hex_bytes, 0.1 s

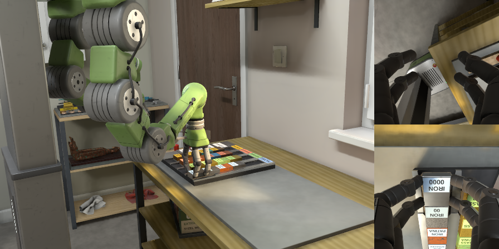R 13 450 1234, 0 100 -1, -44 0 90, 34, tips 19 -25 146, 18 26 146, -18 25 146, -18 -26 146. L -237 366 1599, 0 100 0, 100 0 -5, 58, tips 18 38 147, 18 -37 147, -18 -37 147, -18 36 147. Base. Camera 498, -1 23 97, 100 4 0

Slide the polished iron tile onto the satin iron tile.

7AF8007FF800800800D81800800800800800800800800800800800800800800800800800800894800800800800800800800800800800800800800800800
